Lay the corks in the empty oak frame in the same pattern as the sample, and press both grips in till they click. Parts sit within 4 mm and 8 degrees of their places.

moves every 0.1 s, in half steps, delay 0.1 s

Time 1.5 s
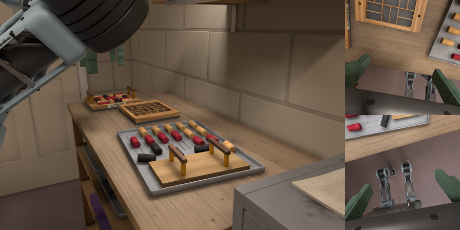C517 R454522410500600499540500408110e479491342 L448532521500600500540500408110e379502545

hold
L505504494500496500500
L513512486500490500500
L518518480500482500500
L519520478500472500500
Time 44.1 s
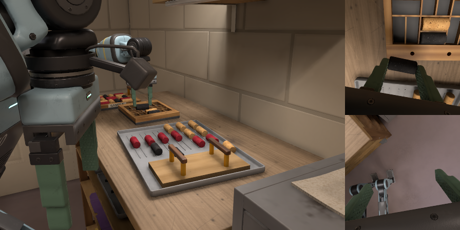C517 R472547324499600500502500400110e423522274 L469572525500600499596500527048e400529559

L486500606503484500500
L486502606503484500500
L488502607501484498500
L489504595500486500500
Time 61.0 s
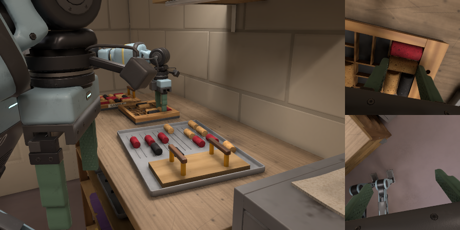C517 R472547324499600500502500400110e423522274 L487583542500600500544500410050e412531557

hold
hold
L500496497
L500480493
L502462484
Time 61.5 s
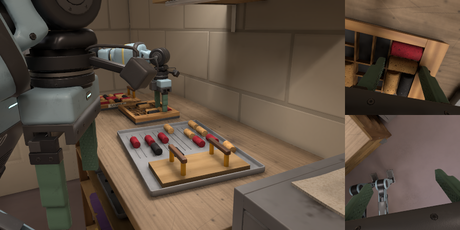C517 R472547324499600500502500400110e423522274 L487583542500600500545500411060e412530557

L504458454500502500500
L505466420500504500500
L507478397500504500500e535484488
L506490391500504500500e543484484
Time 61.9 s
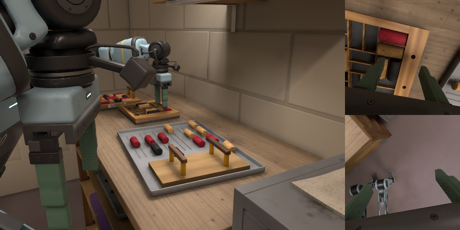C517 R472547324499600500502500400110e423522274 L488575529500600500543500410060e417528555

L506496389500504500500e551488480
L506500389499504502500e557490475
L506500389497504500500e561488470
L506500389498504499500e561486460
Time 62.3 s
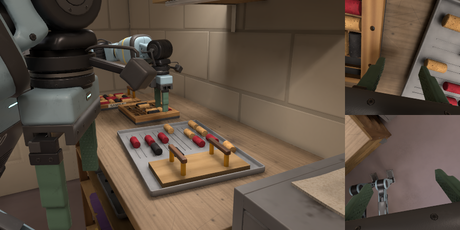C517 R472547324499600500502500400110e423522274 L489574508500600501541501409060e426526551

L506500389500506500500e565486458
L506502391e567490452
L507506401497504500500e560494454
L505508417e549496456
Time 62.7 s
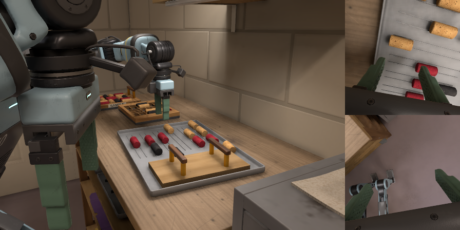C517 R472547324499600500502500400110e423522274 L490574485500600501538501407060e440523542

L504510444
L503512465
L502508484
hold
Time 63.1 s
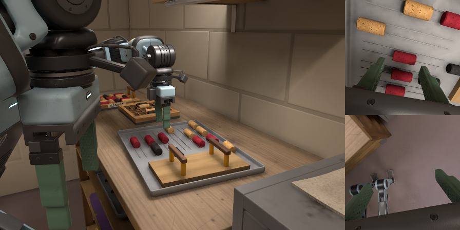C517 R472547324499600500502500400110e423522274 L491576471500600500537500407060e448523535

hold
L499520502500502500500
L499540502500504500500
L500544500
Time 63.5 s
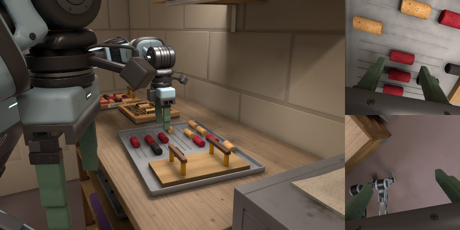C517 R472547324499600500502500400110e423522274 L491579471500600500536500407060e448525535

L500534500
L500518500
hold
hold
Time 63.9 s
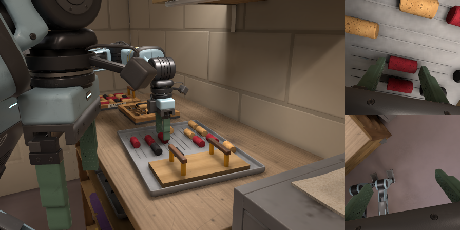C517 R472547324499600500502500400110e423522274 L491585471500600500535500406060e448527535

L500500500500500500484
hold
hold
hold
L500496500
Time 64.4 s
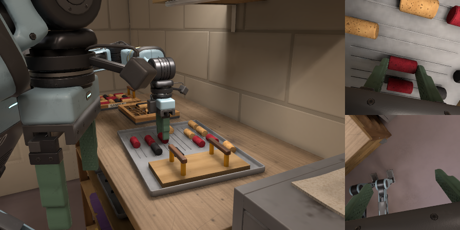C517 R472547324499600500502500400110e423522274 L491585471500600500535500406048e448527535

L499480502
L498460506
L490448532
L479446561500498500500e454478541
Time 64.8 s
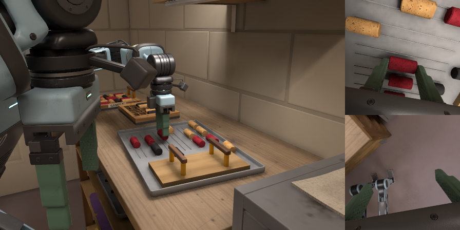C517 R472547324499600500502500400110e423522274 L491579472500600500535500406048e446524537

L470462584500496500500e434486551
L464480595502496501500e426502555
L462492601502494501500e416510556
L464496602500494500500
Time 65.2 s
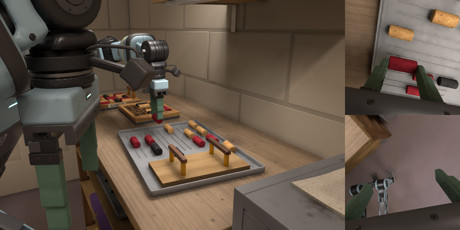C517 R472547324499600500502500400110e423522274 L484572490500600500538500407048e430524549

L464498602500494500500
L464500602502496501500
L462502601502496501500
L463504599502494501500
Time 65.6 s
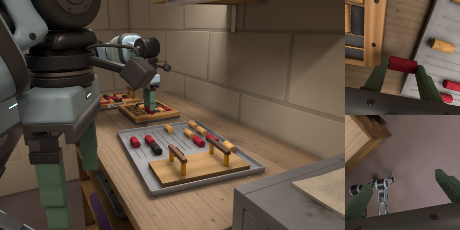C517 R472547324499600500502500400110e423522274 L477572510500600500541499409048e416527555

L467506587
L475506573501496498500
L483508552
L488510531
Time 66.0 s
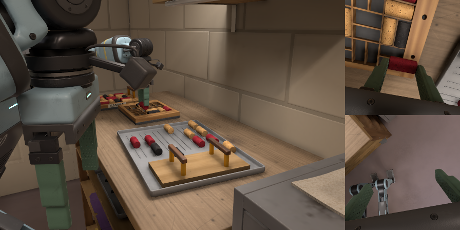C517 R472547324499600500502500400110e423522274 L469573530501600500544499410048e398531560

L495508514
hold
hold
L500500500
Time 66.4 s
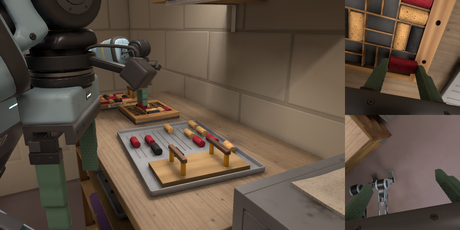C517 R472547324499600500502500400110e423522274 L468575533500600500544500410048e397532560

L500502500
L500512500
L500522500
L498530499
L498530499
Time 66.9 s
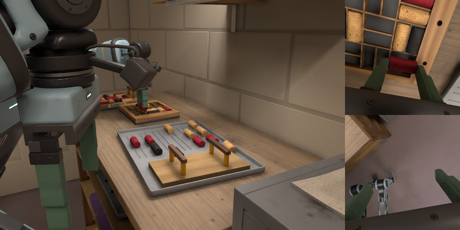C517 R472547324499600500502500400110e423522274 L468578533500600500544500410048e396532560

L500526500
L500520500
L500512500
hold
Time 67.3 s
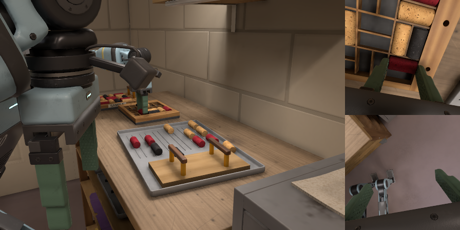C517 R472547324499600500502500400110e423522274 L468583533500600500544500410048e396533560

hold
hold
L500500500500500500512
hold
hold
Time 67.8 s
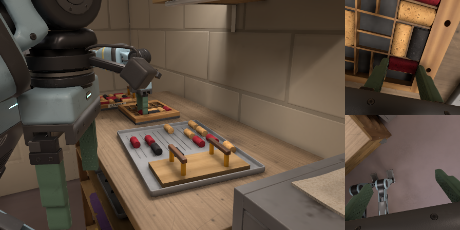C517 R472547324499600500502500400110e423522274 L468583533500600500544500410060e396533560

hold
L501490498
L502474497
L513462482
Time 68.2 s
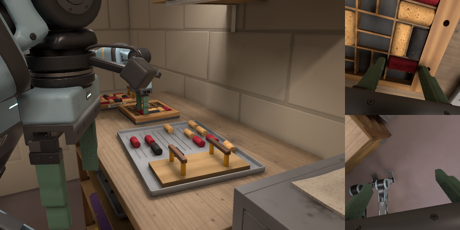C517 R472547324499600500502500400110e423522274 L468582533500600500544500410060e396533560

L527462458499502502500
Re499500502 L541470439500504503500e567476489
L550482427500506500500
L554488421501506498500
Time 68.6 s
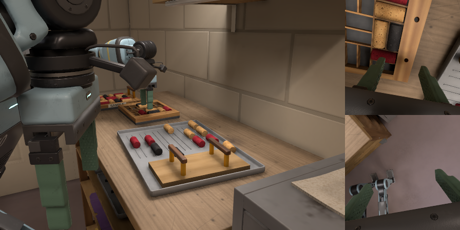C517 R472547324499600500502500400110e423522274 L477574521500600500542500409060e409528557

L553498420500506500500
L553500420
L554504421500504500500
L548506429500506500500
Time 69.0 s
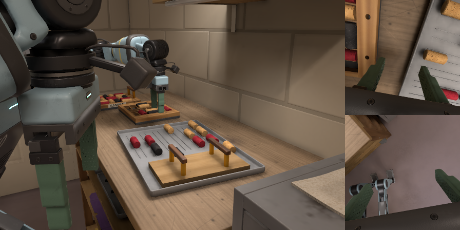C517 R472547324499600500502500400110e423522274 L487574505500600500539500408060e423526552

L540506440
L529508457498502499500
L518510471498502499500
L510510485
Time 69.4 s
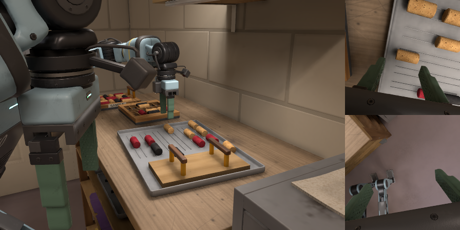C517 R472547324499600500502500400110e423522274 L495576493500600500536500407060e437525544

L505506493
hold
hold
hold
L500520500e500500500
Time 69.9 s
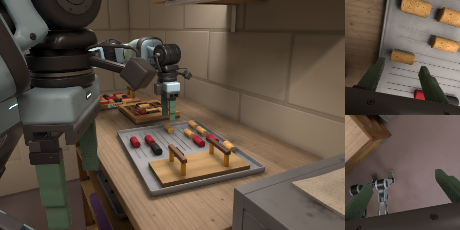C517 R472547324499600500502500400110e423522274 L495576492500600500536500407060e438525543

L500538500500502500500
L500542500
L499534502
L499520502
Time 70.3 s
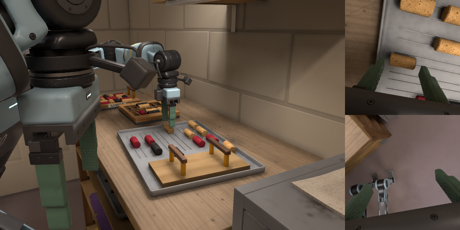C517 R472547324499600500502500400110e423522274 L496583492500600500535500406060e438528544

hold
hold
hold
L500500500500500500484
hold
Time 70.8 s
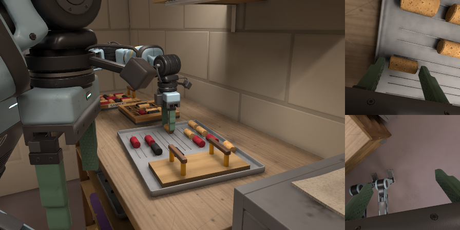C517 R472547324499600500502500400110e423522274 L495585492500600500535500406058e438528544

hold
hold
L500490500
L500472500
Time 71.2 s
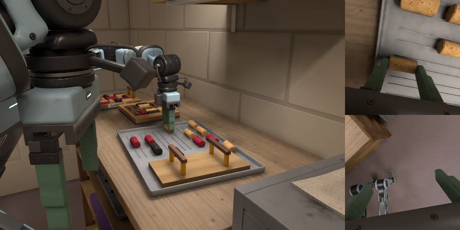C517 R472547324499600500502500400110e423522274 L495584492500600500535500406048e438528544

L490454510
L472446532500498500500
L454454553500496500500
L441470566500494500500
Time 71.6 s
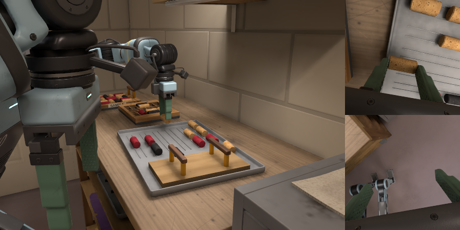C517 R472547324499600500502500400110e423522274 L491575497500600500536500407048e434525546

L435484574500494500500
L433492577502494501500
L434498576500494503500
L434502576499494502500
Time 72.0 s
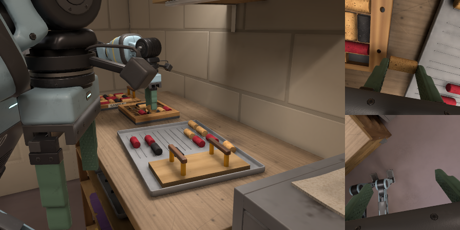C517 R472547324499600500502500400110e423522274 L475572515500600500541500409048e412528557

L438504569500494500500
L445506559
L461508544502496501500
L476510530
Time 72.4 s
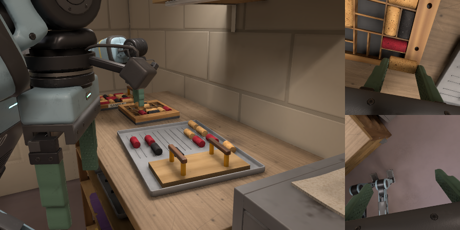C517 R472547324499600500502500400110e423522274 L464573528500600500544500410048e395532560

L487510515
L494506505
hold
hold
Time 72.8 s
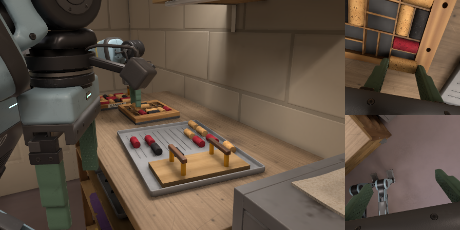C517 R472547324499600500502500400110e423522274 L462575530500600500544500410048e392532560

L500512500
L500524500
L500530500
L500528500
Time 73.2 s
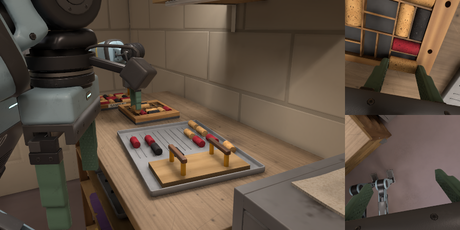C517 R472547324499600500502500400110e423522274 L462578530500600500544500410048e392533560

L500526500
L500520500
L500512500
hold
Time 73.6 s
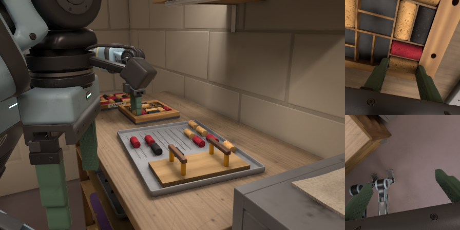C517 R472547324499600500502500400110e423522274 L462583530500600500544500410048e392533560

hold
L500500500500500500512
hold
hold
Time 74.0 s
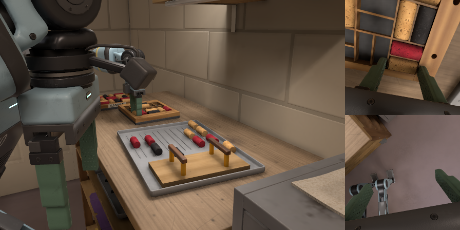C517 R472547324499600500502500400110e423522274 L462583530500600500544500410060e392533560

hold
L500496500
L503482500
L511466495
L536462481500502500500
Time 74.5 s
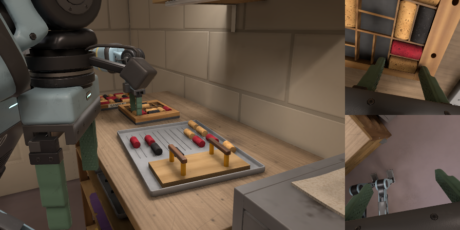C517 R472547324499600500502500400110e423522274 L463581530500600500544500410060e393533560

L562466468500504500500
Re499500502 L581476459500504500500e590474484
L586486456500504500500
L589492455500504500500
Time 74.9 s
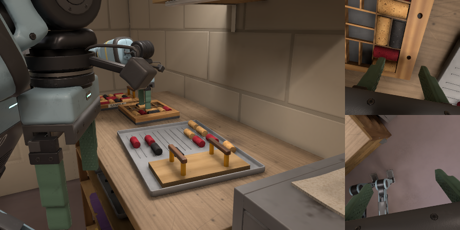C517 R472547324499600500502500400110e423522274 L476574523500600500542500409060e411528557

L590500454500504500500
L590502454501504498500
L590502454501506498500
L589502455498506499500e582486451
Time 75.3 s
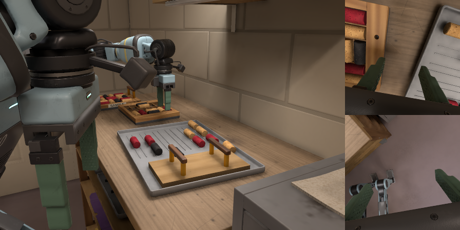C517 R472547324499600500502500400110e423522274 L496574512500600500539501408060e431525548

L586504456498504499500
L576506463501504498500
L561508470
L542510479
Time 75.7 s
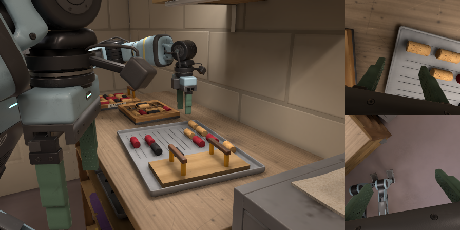C517 R472547324499600500502500400110e423522274 L513575504499600500536500407060e446524537

L527510487
L512506494
hold
hold
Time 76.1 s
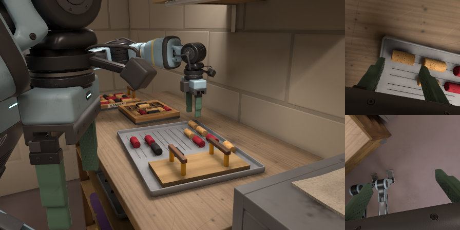C517 R472547324499600500502500400110e423522274 L518576501500600500536500407060e449525534

hold
L500520500500502500500
L500540500
L500544500500502500500
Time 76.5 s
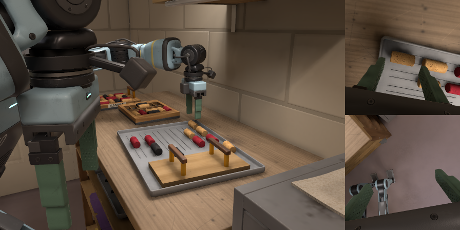C517 R472547324499600500502500400110e423522274 L518581501500600500535500406060e449527534

L500532500
L500518500
L500506500
hold
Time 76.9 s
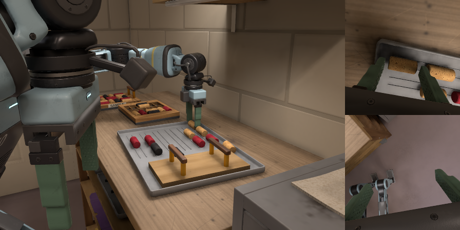C517 R472547324499600500502500400110e423522274 L518585501500600500535500406060e449528534

hold
L500500500500500500484
hold
hold
hold
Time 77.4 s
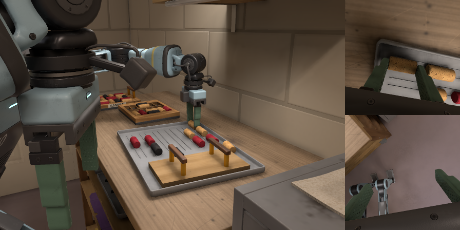C517 R472547324499600500502500400110e423522274 L518585501500600500535500406048e449529534

L500488500
L499468502
L491452516
L476446544500498500500e471476526
L463456572e450480543
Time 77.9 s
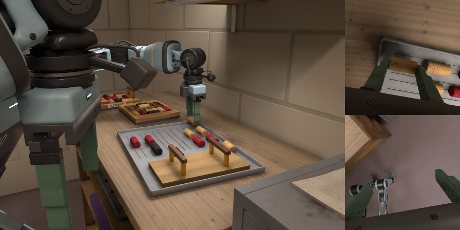C517 R472547324499600500502500400110e423522274 L517578503500600500535500406048e445525537

L456472586500496500500e441492549
L450486594e435502549
L450494594499496502500e435508547
L449498596499494502500e434510541
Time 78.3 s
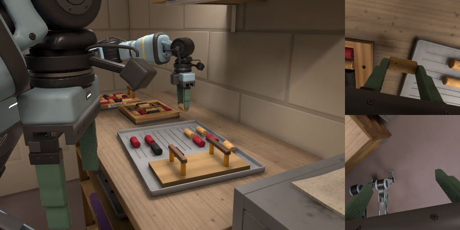C517 R472547324499600500502500400110e423522274 L508573520500600500537500407048e436524545

L449500596e436510535
L447500598502496501500e436508531
L449500596502496501500e440508526
L450500594501494498500e442510523
